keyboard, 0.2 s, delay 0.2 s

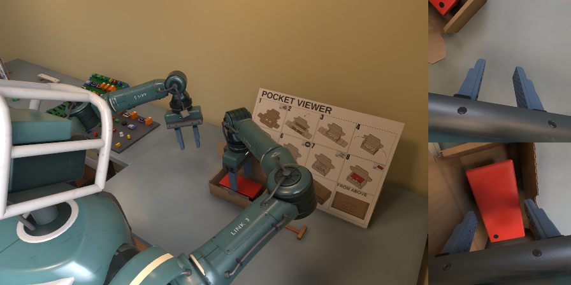R 37 674 716, 2 100 -2, -58 -1 -82, 67. L -119 618 829, 10 98 -18, -100 10 -2, 40. Base. Camera 744, -4 60 80, 100 7 0

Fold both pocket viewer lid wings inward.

R> d7 r41 s12 j2 L> d18 r7 w9 k8 q14
